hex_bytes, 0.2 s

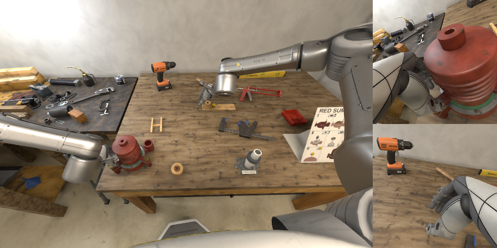R 81 487 593, -41 91 10, 23 0 97, 31, tips 15 27 134, 25 74 136, 7 74 135, -11 43 71. L -339 601 294, 12 99 10, 50 3 -87, 31, tips 15 -27 134, 25 -74 135, 7 -74 135, -10 -43 71. Base. Camera 689, 0 76 65, 100 0 0

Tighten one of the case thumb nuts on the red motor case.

800800800800800800B2D8008008008008008008008008008008008007F28027D6800800800A31800800800800800800800800800800800800800800800
